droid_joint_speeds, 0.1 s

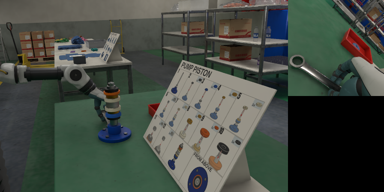R joints 27 7 58 1 -47 3, 594 -318 818, 2 -6 -100, 99 -10 3, 16, tips 15 30 124, 24 61 126, 6 61 125, -10 40 65, -21 39 59. Torso joints 444. Base. Camera 333 -1316 1209, 38 88 -29, 91 -40 -4

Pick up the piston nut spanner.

[-0.02, 0.01, 0.12, 0.01, -0.11, 0.00, 1.00, 0.000, 0.000, 0.000, 0.000, 0.000, 0.000, 0.000, 0.000, 0.000, 0.000, 0.000, -0.012, 0.000, 0.000, 0.000, 0.000, 0.000, 0.000, 0.00]
